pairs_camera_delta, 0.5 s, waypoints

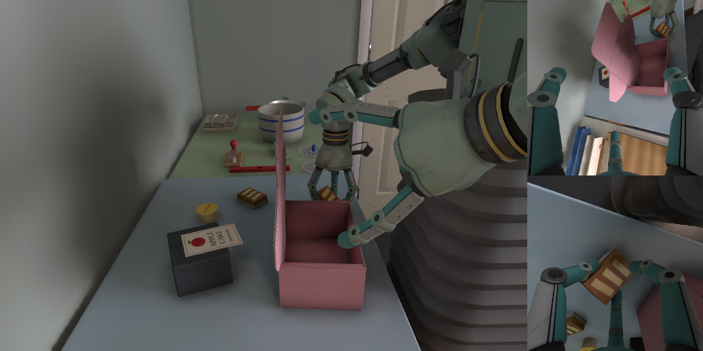R 176 56 909, 4 91 41, -25 41 -88, 52, tips 0 -35 147, 26 15 146, -30 20 147. L 115 -4 419, -44 22 87, 87 -12 48, 142, tips 0 82 147, 71 -41 147, -71 -41 147. Base. Camera 509, -5 -90 -44

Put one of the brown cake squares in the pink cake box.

R: position x=-13 y=+4 z=+17 rotation rx=-10.3 ry=+5.3 rz=-8.6 grip=-16 thumb thumb_x=+0 thumb_y=+5 thumb_z=-1 index index_x=-2 index_y=-1 index_z=+0 middle middle_x=+5 middle_y=-6 middle_z=-2 | L: position x=+0 y=+0 z=+0 rotation rx=+0.0 ry=+0.0 rz=+0.1 | base forward=+0 left=+0 turn_left=+0.0
